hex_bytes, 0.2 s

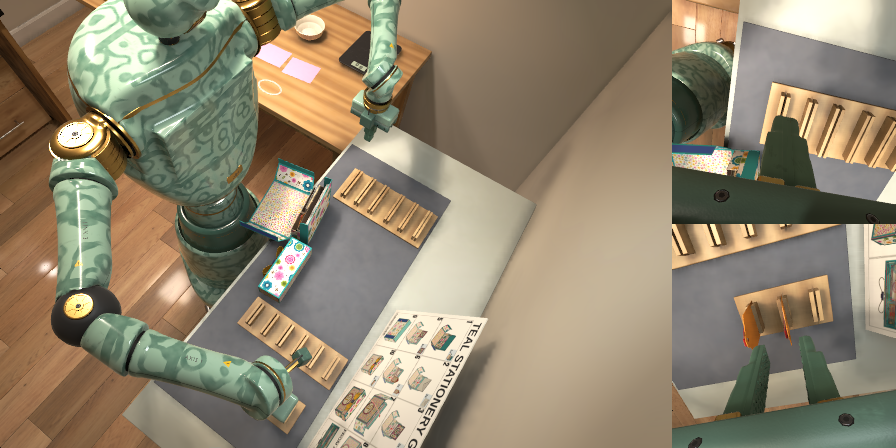R -73 898 72, -3 100 2, 83 3 -56, 28. L 149 879 723, -1 100 1, 83 1 -55, 0. Base. Camera 1875, 6 89 46, 100 -7 0

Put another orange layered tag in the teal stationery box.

8067FD873800800800BF6800800800800800800FFF800800800
